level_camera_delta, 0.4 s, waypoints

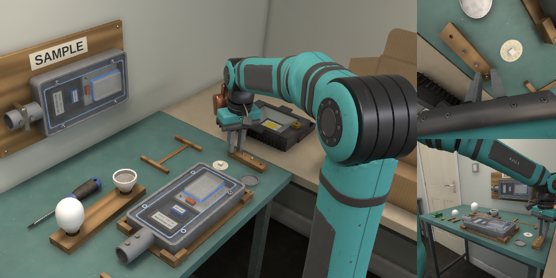R 112 719 1054, 0 100 0, -93 0 -38, 18. Camera 751, 3 55 83, 100 -5 0

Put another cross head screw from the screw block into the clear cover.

R499501500500500500482
